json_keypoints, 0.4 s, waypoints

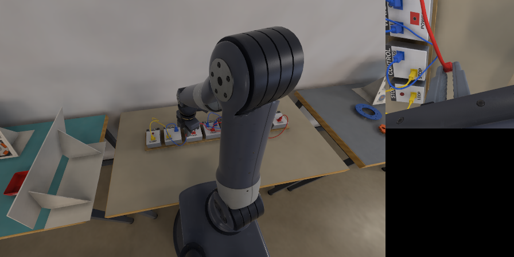R 403 98 193, -3 4 -100, -89 -45 1, 12. Base. Head -10 54. Camera 13 141 770, 58 -10 -81, -18 -98 0
{"arm": {"points": [406.5, 92.5, 313.1, 417.0, 104.9, 193.1, 388.6, 90.5, 193.4]}, "base": [0.0, 0.0, 0.000], "head": [-0.176, 0.943]}

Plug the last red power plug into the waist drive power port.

{"arm": {"points": [439.5, 100.6, 311.0, 462.3, 78.3, 194.9, 444.8, 68.7, 195.0]}, "head": [-0.174, 0.943]}
